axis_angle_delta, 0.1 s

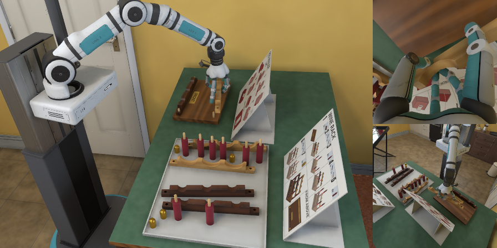R 549 479 135, 5 4 -100, 96 28 6, 19, tips 0 -19 145, 89 -29 145, 9 14 144, -8 14 144, -100 -32 140. Base. Camera 1023 -928 1043, -34 73 -60, 92 38 -7

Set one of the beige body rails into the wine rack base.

position: -1.5 4.7 -1.8; rotation: 0.03 -0.06 -1.00 6.5; gripper: 0.4; thumb: 0.0 3.1 -2.4; index: 0.1 0.0 0.0; middle: -0.2 -2.5 -1.5; ring: 0.2 -2.6 -1.5; little: 0.0 -0.1 -0.1
